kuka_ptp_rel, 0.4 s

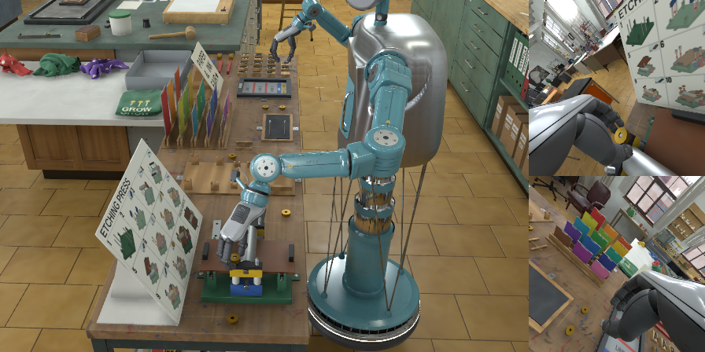R joints -11 55 44 136 65 -95 18, 345 -421 210, 0 0 -100, 100 0 0, 27, tips 14 26 124, 21 68 125, 4 68 125. L joints 27 77 -20 77 47 -68 59, 444 680 125, 0 -1 -100, -49 -87 1, 32, tips 15 -23 125, 24 -70 125, 6 -70 125. Torso joints 350. Base. Camera 340 1636 949, 3 -85 -53, -100 -4 0

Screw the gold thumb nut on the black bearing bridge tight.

R: PTP_REL {A1 -0.02, A2 -0.02, A3 0.07, A4 0.16, A5 0.02, A6 -0.08, A7 0.08}
R: GRIP(27.4)
L: PTP_REL {A1 11.52, A2 -7.28, A3 -0.79, A4 -11.17, A5 -6.20, A6 -11.57, A7 3.48}
L: GRIP(31.4)
